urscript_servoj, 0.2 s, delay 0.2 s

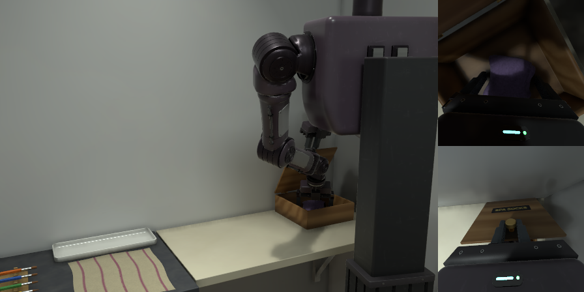R joints 16 -5 -15 97 -9 -94 10, 566 -77 252, 33 9 -94, 25 -97 0, 23. L joints 27 -7 -48 51 -8 -55 36, 535 -87 29, 34 -13 -93, -36 -93 0, 106. Torso joints 901. Base. Camera -960 555 601, 96 -17 -20, -18 -98 -1
servoj([0.2877, -0.0853, -0.2571, 1.6936, -0.1518, -1.6462, 0.1692]) # right
rq_move(201) # right
servoj([0.4635, -0.1256, -0.8404, 0.8833, -0.1474, -0.9527, 0.6276]) # left
rq_move(8) # left
set_torso([0.901])
set_base([0.000, 0.000, 0.0000])

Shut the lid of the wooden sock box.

servoj([0.2889, -0.0838, -0.2575, 1.6909, -0.1518, -1.6446, 0.1692]) # right
rq_move(207) # right
servoj([0.3581, -0.0023, -0.8557, 1.2385, -0.1409, -1.0935, 0.6473]) # left
set_base([0.000, 0.000, -0.0002])
